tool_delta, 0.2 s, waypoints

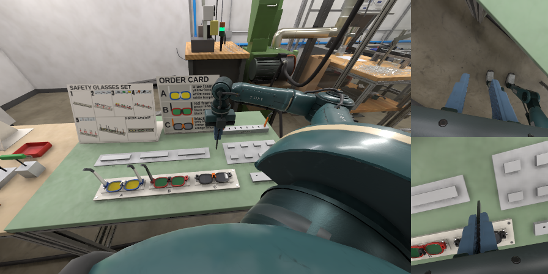R 52 390 436, -2 100 0, 100 2 9, 5. L -525 394 43, 0 100 1, 82 0 57, 32. Base. Head -40 42. Camera 525, 0 67 74, 100 0 0

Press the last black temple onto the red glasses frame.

R477449502500499500495 L500500500 B500500500
